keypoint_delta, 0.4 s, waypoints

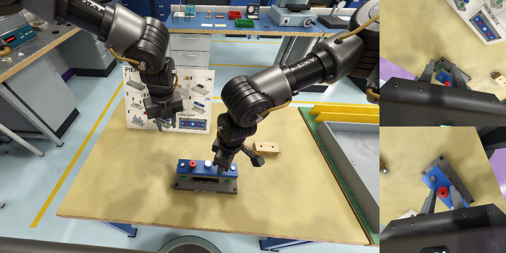R 114 498 259, 0 100 0, -49 0 -87, 35. L -81 419 369, 0 100 0, 94 0 35, 38. Base. Camera 629, 0 75 66, 100 0 0

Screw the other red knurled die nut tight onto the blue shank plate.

R501500499446500501552499500 L500499500500500500500500501 B500500500
